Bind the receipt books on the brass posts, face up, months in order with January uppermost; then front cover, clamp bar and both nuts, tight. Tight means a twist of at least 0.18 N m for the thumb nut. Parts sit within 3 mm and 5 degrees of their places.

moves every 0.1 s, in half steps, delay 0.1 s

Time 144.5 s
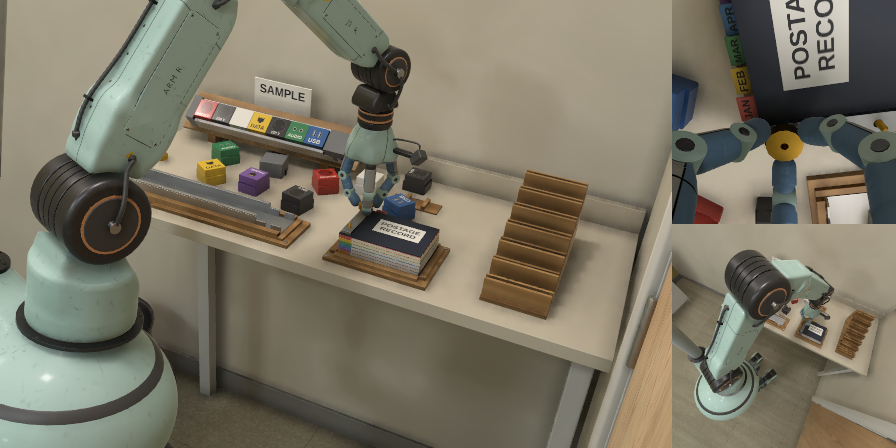C530 R525656545500600500411500454023t500481647i517510647m483510647e470544500

Rt500504498i496497498m504498498
Rt500509496i490494495m509495495
Rt500511495i489494494m510494494
R500500500500508500500t500509496
R500500500500550500500
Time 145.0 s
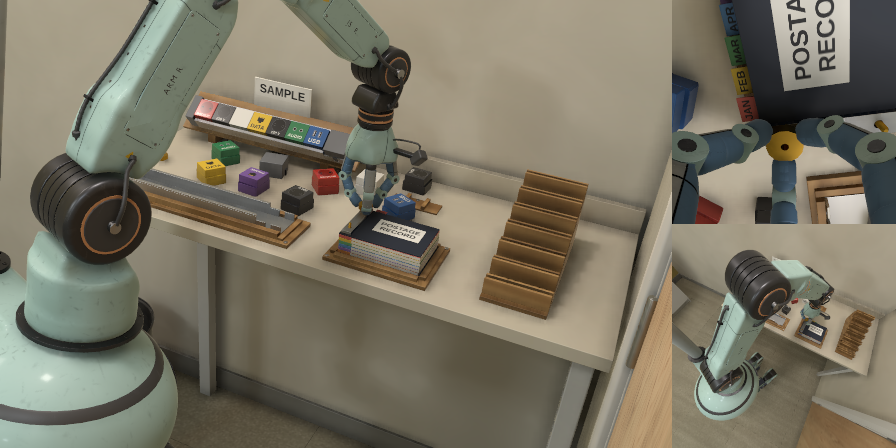C530 R525656545500600500411500455020t500482646i516509646m484509646e470544500

R500500500500594500500
R500500500500614500500t500509497i488495495m510493495
R499500498500622500500t500510496i486495494m511492494
R499500498500622500500t500511495i485494493m512491493
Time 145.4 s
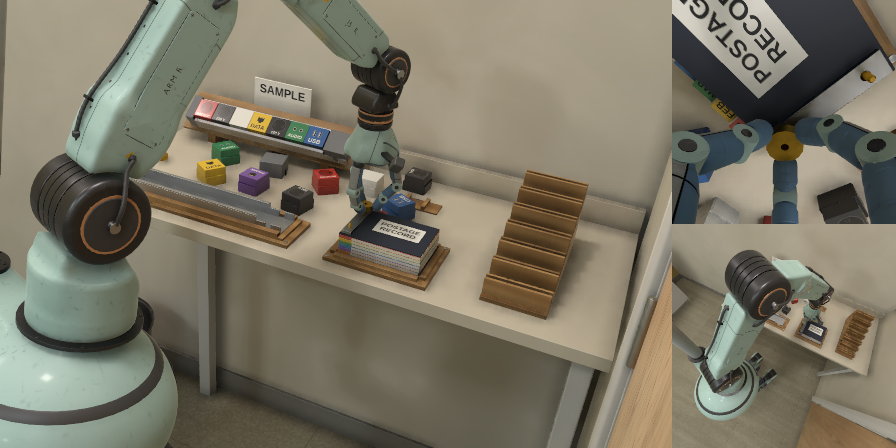C530 R525656545500600500402500522020t500483646i516508646m485510646e470544500

R500500500500620500500t500512494i485493492m513490492
R500500500500620500500
R500500500500622500500t500511495
R500500500500620500500
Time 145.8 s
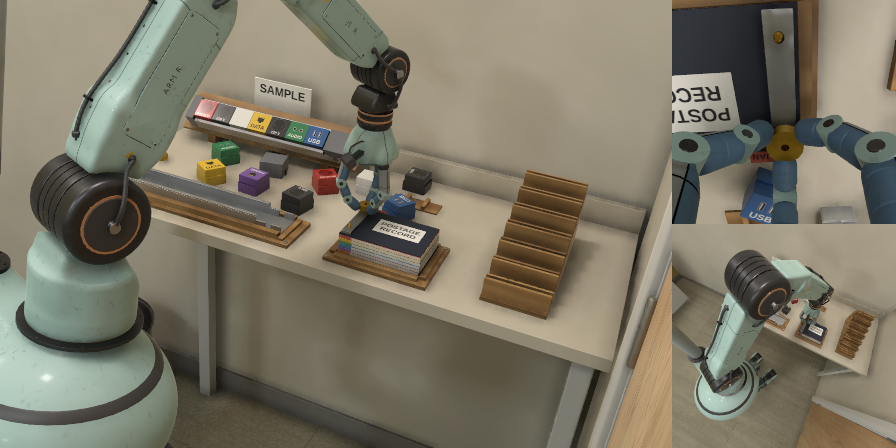C530 R525656545500600500457500590019t500483646i516508646m485510646e470544499

R500500500500620500500
R500500500502618499500i484494492
R500500500502620499500
R500498500500620500500
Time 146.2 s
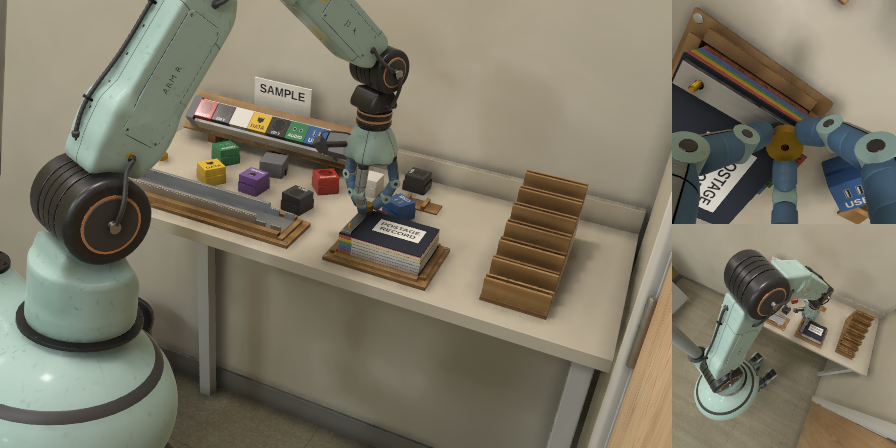C530 R524656545500600500543500590019t500483646i516508646m485510646e470544499

R500500500501622502500
R500500500500618500500
R500500500500622500500
R500500500502620499500
